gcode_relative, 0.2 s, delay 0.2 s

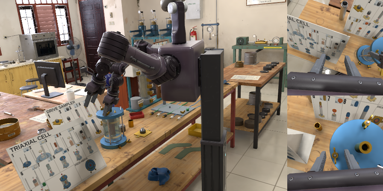R 505 32 239, 41 3 -91, 8 -100 0, 48. L 457 248 376, 50 0 -87, 0 -100 0, 50. Base. Camera -298 1284 759, 39 -88 -28, -92 -38 -8

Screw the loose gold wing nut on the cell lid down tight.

T1 G91 G1 X0.9 Y2.9 Z0.2 A-0.8 B7.7 C-0.1 S47.7
